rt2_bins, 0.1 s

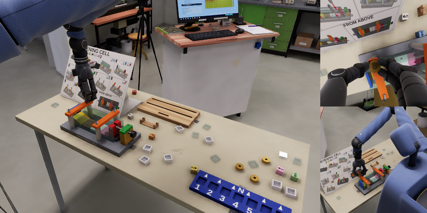R 632 -73 134, -2 -3 -100, -38 -92 3, 18, tips 0 -21 176, 15 18 177, -15 21 178. Base. Camera -103 -864 727, 75 40 -53, 48 -88 2

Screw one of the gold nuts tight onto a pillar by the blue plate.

0 128 127 128 128 128 90 249 128 128 128 128 128 128 128 128 128 128 128 128
